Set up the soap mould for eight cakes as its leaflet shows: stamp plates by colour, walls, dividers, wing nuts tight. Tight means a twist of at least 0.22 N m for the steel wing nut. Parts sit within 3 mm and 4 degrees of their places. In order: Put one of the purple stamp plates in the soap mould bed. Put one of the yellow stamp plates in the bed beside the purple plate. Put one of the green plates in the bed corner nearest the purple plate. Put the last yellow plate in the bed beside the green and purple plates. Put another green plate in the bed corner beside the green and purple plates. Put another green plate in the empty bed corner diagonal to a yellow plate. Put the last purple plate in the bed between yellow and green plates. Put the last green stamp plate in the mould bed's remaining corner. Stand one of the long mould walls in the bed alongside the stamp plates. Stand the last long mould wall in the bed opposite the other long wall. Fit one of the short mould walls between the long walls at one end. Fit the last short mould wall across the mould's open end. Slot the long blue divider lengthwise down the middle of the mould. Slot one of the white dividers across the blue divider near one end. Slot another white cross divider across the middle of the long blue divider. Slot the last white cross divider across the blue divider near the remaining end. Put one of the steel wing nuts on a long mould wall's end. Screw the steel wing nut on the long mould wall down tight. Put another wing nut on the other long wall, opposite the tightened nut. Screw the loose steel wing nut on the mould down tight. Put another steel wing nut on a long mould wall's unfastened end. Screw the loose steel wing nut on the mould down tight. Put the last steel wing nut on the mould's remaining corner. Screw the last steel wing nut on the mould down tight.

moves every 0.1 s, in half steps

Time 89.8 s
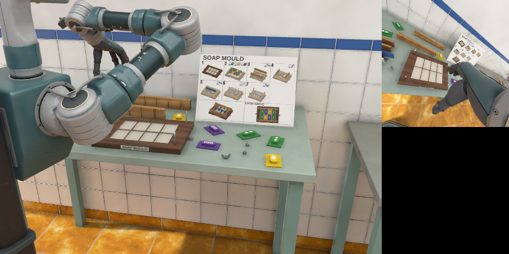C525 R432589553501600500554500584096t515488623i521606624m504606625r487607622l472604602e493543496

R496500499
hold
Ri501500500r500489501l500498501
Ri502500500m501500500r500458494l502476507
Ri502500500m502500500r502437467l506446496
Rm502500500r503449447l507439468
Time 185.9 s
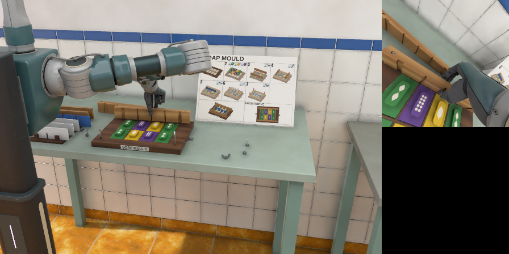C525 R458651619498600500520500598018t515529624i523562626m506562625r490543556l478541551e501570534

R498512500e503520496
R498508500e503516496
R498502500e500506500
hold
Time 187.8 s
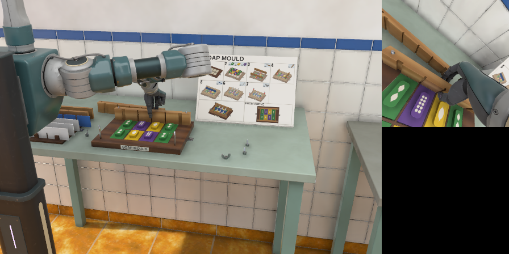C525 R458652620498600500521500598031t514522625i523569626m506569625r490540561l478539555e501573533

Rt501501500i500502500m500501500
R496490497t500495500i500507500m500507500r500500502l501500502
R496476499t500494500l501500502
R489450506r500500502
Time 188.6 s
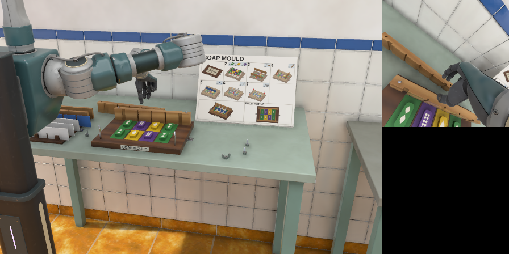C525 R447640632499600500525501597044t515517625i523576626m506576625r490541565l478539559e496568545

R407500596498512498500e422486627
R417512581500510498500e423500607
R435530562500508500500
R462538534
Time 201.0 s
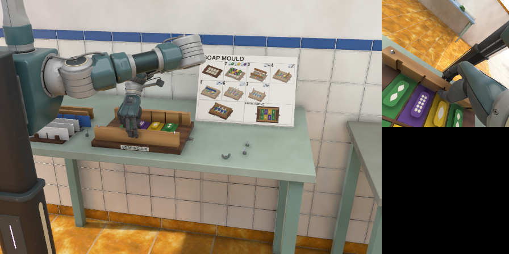C525 R447651569505600496480497402021t516527625i524564626m506564626r490543556l478542551e496569545

Rt499498500i499502500m500502500
Rt500498500i500503500m500503500
Rt499495499i500506499m500505499r500499504l500499503
Rt499498499i500504499m500503499
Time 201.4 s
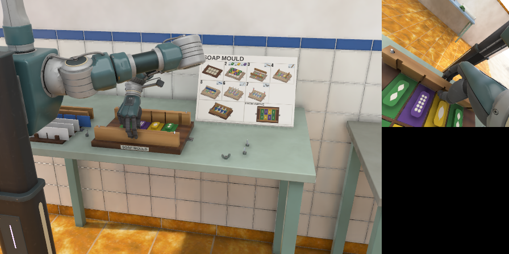C525 R447652570505600496480497402027t516525625i524567626m506567625r490542557l478541551e496569546

R498498498m500502500r500498507l501498506
hold
R498492498t500501500i500499500r500499506l501499505
R498480498t500506499i500497499m500498499r500500502l500500502
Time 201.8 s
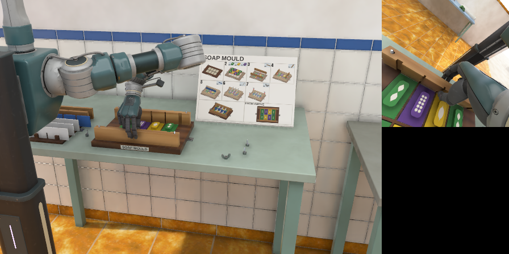C525 R447651569505600496480497402030t515524624i523570625m506570625r490540564l479539558e496569545

R494456501500496500500t500501500i500498500m500498500r500500502l500500502
R487430506500488500500t500502500m500498500
R472434520502474500500t501507499i500496500m500496499r500500499l501500499
R453462535502454500500t501515496i499493498m500493497r500500497l501500497
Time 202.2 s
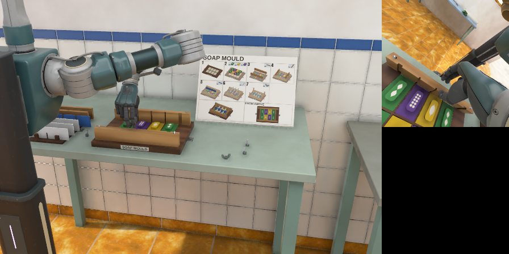C525 R445640571505600498489498401024t515528624i523567625m506567625r490540566l479539559e495564546

R441488547500438500500t500499501i500499500m500499500r500500501l500500501e439478595
R439500550500434500500r500500502l500500502e429482595
R439500548500434500500m500504502r500500502l500500502
R439498546500434500500m500502501
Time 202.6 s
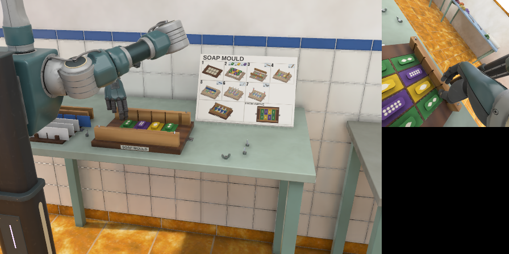C525 R433638582505600499534498406022t515528624i523566625m506566625r490540566l479539560e481560566

R441498549502434502500
R441500549502434502500
R439500548502434500500e422478552
R439500548500434500500e417466545
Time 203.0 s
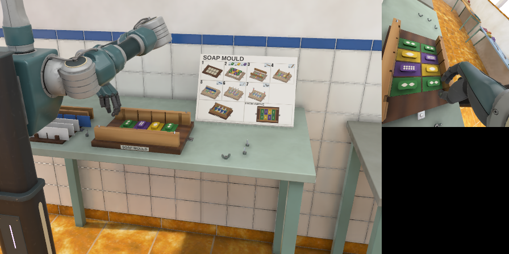C525 R421638593503600501574499433024t515527625i523566625m506567625r490540566l479539560e465559579

R441498549500434500500e425476536
R441498549500434500500e438490528
R441498549502434502500e445494523
R441498549502434502500e450492518
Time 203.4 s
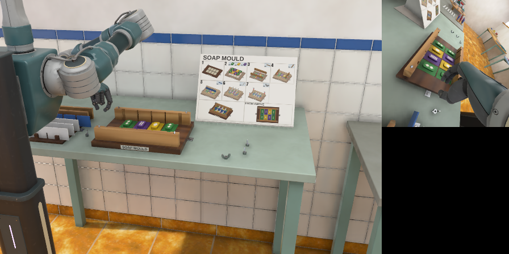C525 R409638604502600502597499476024t515527625i523566625m506567625r490540566l479539560e451555586

R441498551500434500500
R441498551500434500500
R441500549500434500500
R441500549500434500500e478508508
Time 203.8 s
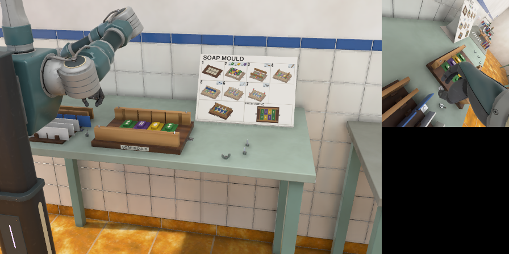C525 R397638615500600501597499523024t515527625i523566625m506567625r490540566l479539560e442554588

R441500549500434500500
R441498551502434502500
R441498551502434502500
R443498551500434500500
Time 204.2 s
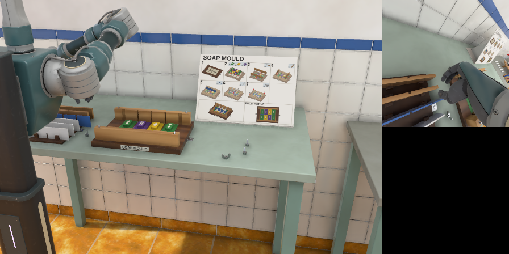C525 R384638626500600500575500566024t515527625i523566625m506567625r490540566l479539560e438555590

R443498551500434500500
R441498551500434500500
R446508545502440500500
R455522539502448502500
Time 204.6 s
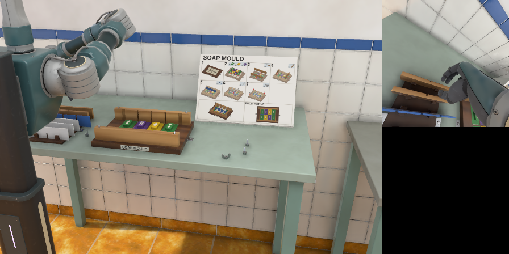C525 R372639637501600499537500593024t515527625i523566625m506567625r490540566l479539560e435556591

R469534527500464502500
R484536511500482502500
R496526501
R500512498
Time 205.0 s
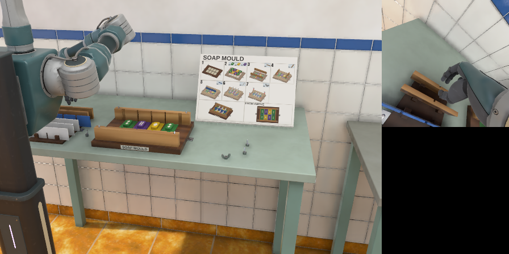C525 R368645640500600499521501598024t515527625i523566625m506567625r490540566l479539560e435561592

R500502498
hold
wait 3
R500500498
hold
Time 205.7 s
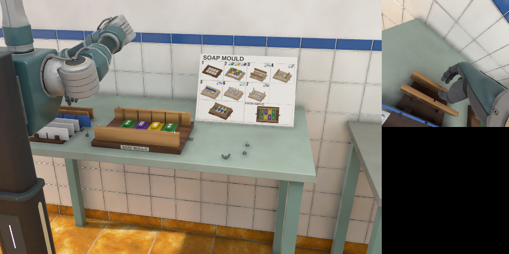C525 R369646640500600499521501598024t515527625i523566625m506567625r490540566l479539560e435561592

hold
hold
R498508498
R498518498500500498500
R500530498
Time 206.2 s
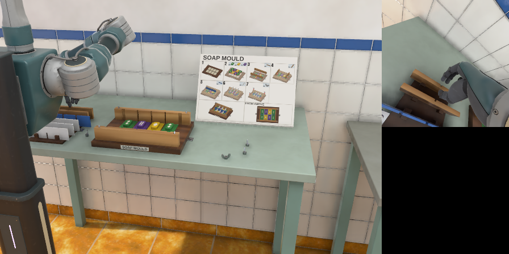C525 R369648640501600499521501598024t515527625i523566625m506567625r490540566l479539560e434562592

R500536498
R500534498
R498524498t500504500i500498500m500497500e499524504
R498512498t500506500i500496500m500495500e504520503
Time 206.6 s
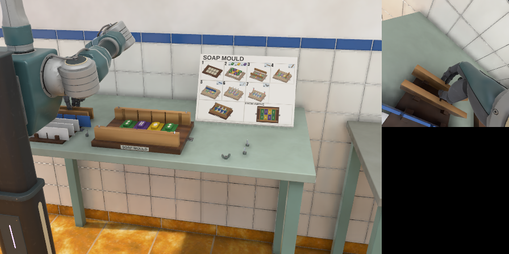C525 R369655640501600499521501598021t515529625i523565625m506565625r490540566l479539560e434567593

Rt500506500i500496500m500495500
Rt500506500i500495500m500495500
Rt500505500i500495500m500495500
Rt500505500i500495500m500494500
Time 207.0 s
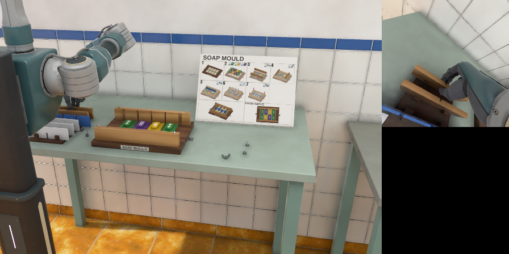C525 R369655640501600499521501598010t515535625i524560626m507560626r490540566l479539560e434568593

Rt500501500i500499500m500499500
Rt500506498i500498499m500498498r500500499l500500499
Rt501511496i499496498m499496497r500500497l500500497
Rt501513495i499495498m499494497l501500497
R498498498r500500497
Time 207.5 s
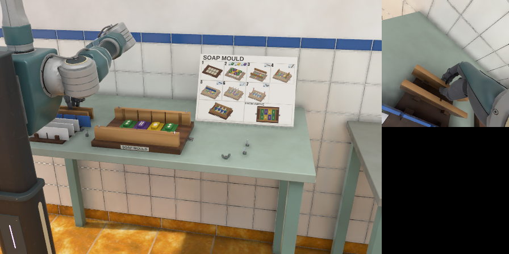C525 R369655640501600499521501598008t515537624i524559625m506559625r490540564l479539557e434568593

R498486498i499494498m500493497r500500497l501501497
R498468498
R501440496500502500500r500500497
R508414491500508500500r500501497l500500498
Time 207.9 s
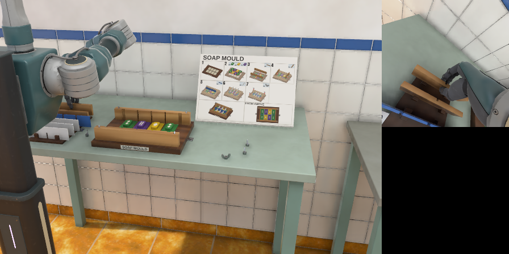C525 R369648640501600499521501598007t515537624i524559625m507559625r490540561l479540555e435564592

R526400478500524500500
R547406463500540500500r500501497l500500498
R563436452500552500500
R575470444498562500500
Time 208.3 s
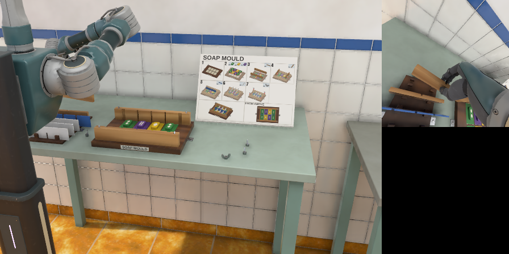C525 R378630634500600500545500589007t515536624i524559625m507559625r490541557l479540552e441552588

R579492440498566500500t501511497r500501499l500501499
R579498442498568498500
R579502440498568498500
R579502440498568500500
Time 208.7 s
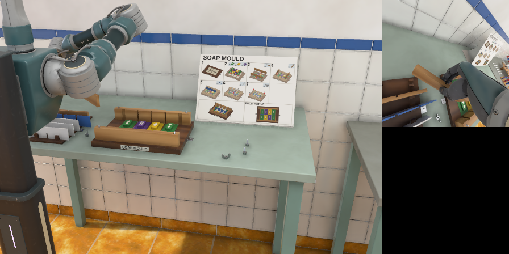C525 R395629622500600500582500558007t515536624i523559625m507559625r490542557l478541551e448551585

R579502440498568500500e538494482
R579502440498568498500e530474477
R577500440498566498500e535476474
R575502442498566498500e547490472
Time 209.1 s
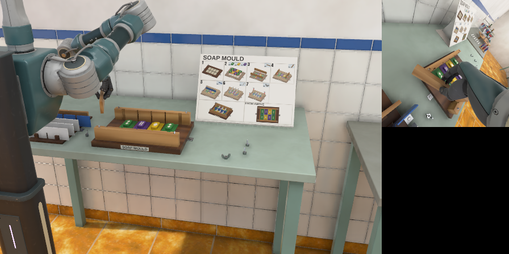C525 R411629609500600500599500514007t516536624i523559625m507559625r490542557l478541551e456547580

R568516449498558500500
R556528459498548500500
R533534475498528498500
R510532490500512498500
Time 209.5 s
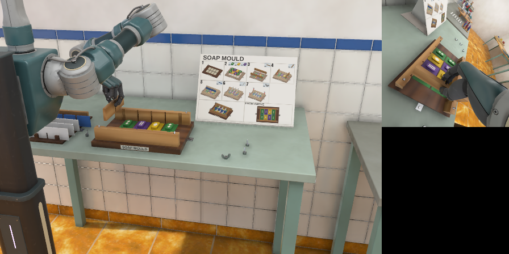C525 R423634601500600500598500480007t516536624i523559625m507559625r490542557l478541551e464550577

R498518498
hold
R498500498
hold
hold
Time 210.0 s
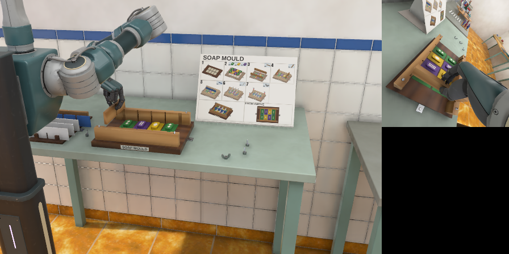C525 R424636601500600500598500479007t516536624i523559625m507559625r490542557l478541551e464551577

R496502499
R496506499498498500500
R496508499
R496508499
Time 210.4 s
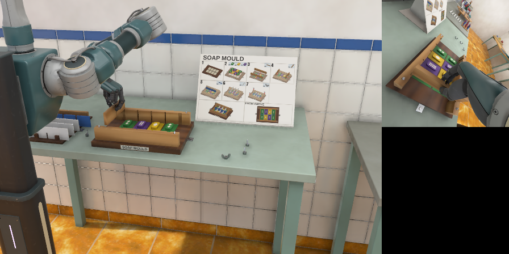C525 R423637601500600499598500480007t516536624i523559625m507559625r490542557l478541551e464552578

R498508500
R498508500
R498508500
R496506497
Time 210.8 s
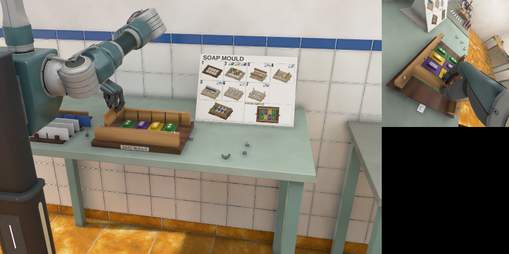C525 R423639601500600499598500480007t515536624i523559625m507559625r490542557l478541551e463553579

R498504498
R498504498
hold
hold
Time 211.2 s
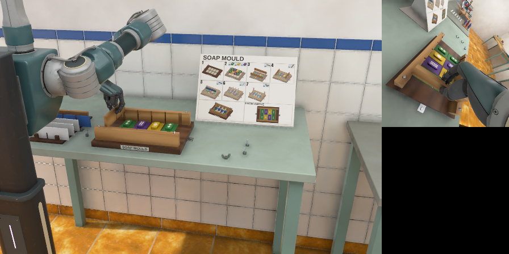C525 R423641601500600499598500480007t515536624i523559625m507559625r490542557l478541551e463554579

hold
R498510498
R498522498
R496532499500500498500
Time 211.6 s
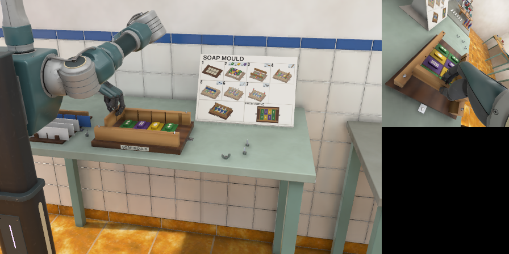C525 R423644601500600499598500480007t515536624i523559625m507559625r490542557l478541551e463555580

R496536499498500498500
R496534499
R496526499
R496518497
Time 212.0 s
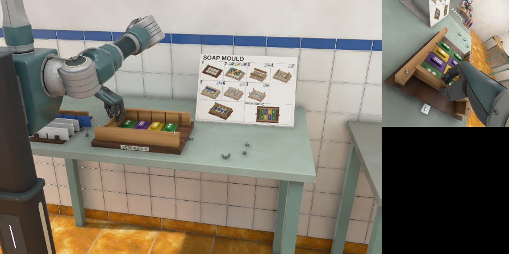C525 R423650601501600498598499480007t515536624i523559625m507559625r490542557l478541551e461560582

R496512497
hold
hold
R498498500
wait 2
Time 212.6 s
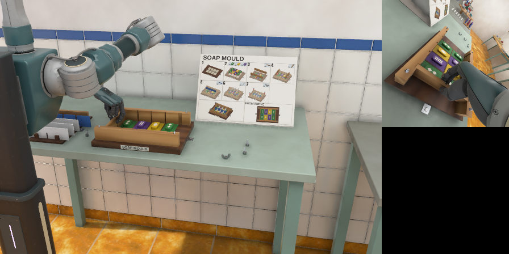C525 R423651601501600498598499480008t515536625i524559625m507559625r490542557l478541551e461561582

hold
R496500497t500507498i500496499m500497499
Rt500501500i500499500m500499500
Rt500499500i500501500m500501500
Rt500498500i499501500m500501500
Rt500498500i500502500m500502500
Rt500497500i500503500m500503500
Rt500497500i500503500m500503500
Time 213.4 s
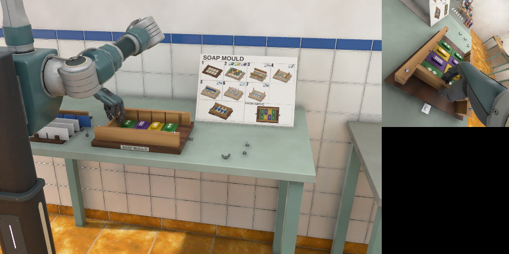C525 R423651601501600498598499480014t515533625i524562625m507562626r490542557l478541551e461561582

Rt500497500r500499502l500500502
Ri500500499r500497503l500499503
Ri500499500r500499506
R498496500t500496500i500503500m500503500r500499504l501499505
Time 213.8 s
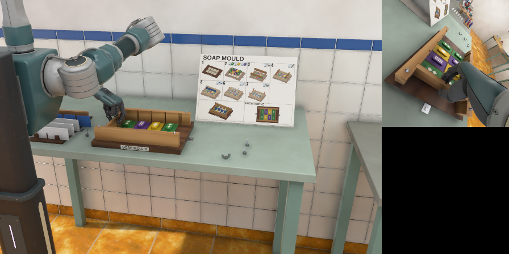C525 R423651601501600498598499480018t515530625i524563625m507564626r490540561l478540554e461561582

R498486500t500497500r500499503
R496466499500502500500r500500502l501499504
R490440500500506500500r500500502l500500502
R476432510500518500500r500500502l500500502
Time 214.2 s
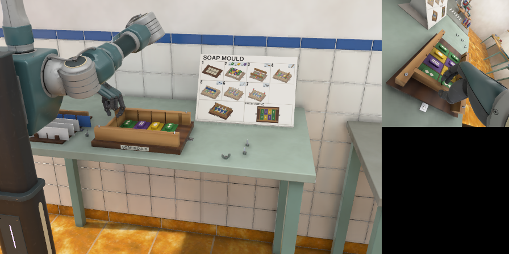C525 R422642601501600498597499477023t515528625i523566625m507567626r490540564l479539559e461557581

R449454524500540500500r500500502l500500501
R427480534500556500500
R416496538500562500500
R418500539502564500500
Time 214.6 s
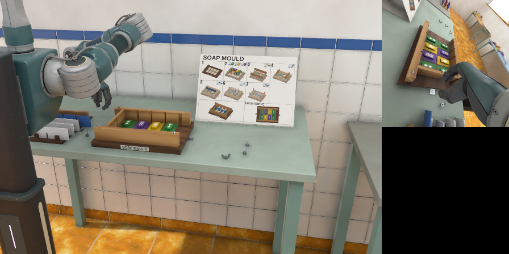C525 R407638609501600498580499441024t515528625i523566625m507567626r490540566l479539560e451558587

R419500537502564500500
R421498537502562500500
R421498537502562500500e435526521
R420500539502562500500e436522516
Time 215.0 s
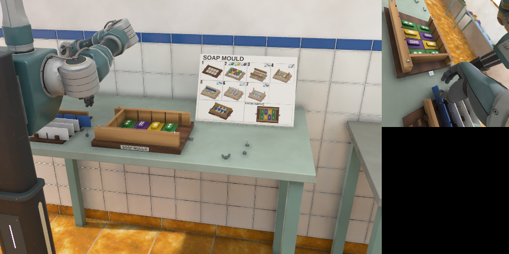C525 R391638618501600499545499411024t515528625i523566625m507567626r490540566l479539560e437564592

R418500539502562500500e441538514
R420500539502564500500e451558512
R423500537500564502500e454570510
R429508535500560500500e452564506
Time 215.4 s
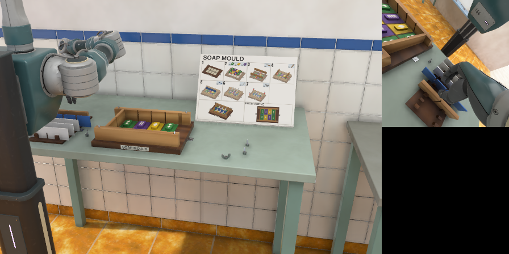C525 R374638626501600499501499400024t515528625i523566625m507567626r490540566l479539560e425574595

R438524528502548500500e453552502
R456534519502534500500
R478534508502518500500e478536500
R494528501e492530497
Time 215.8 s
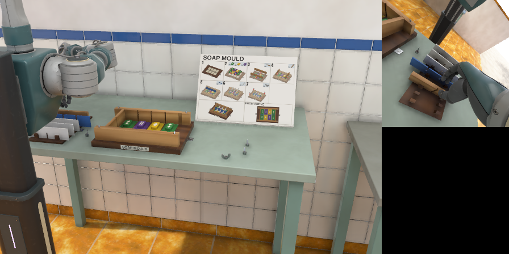C525 R366644630501600499480499402024t515528625i523566625m507567626r490540566l479539560e418583595

Re498518498
R502504498502500500500
hold
hold
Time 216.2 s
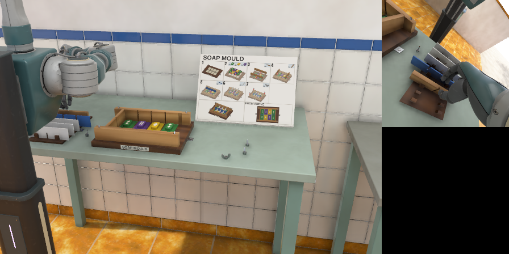C525 R366646630501600500479500402024t515528625i523566625m507567626r490540566l479539560e418585595

R498508498
R498518498
R500530498502500500500
R500536498
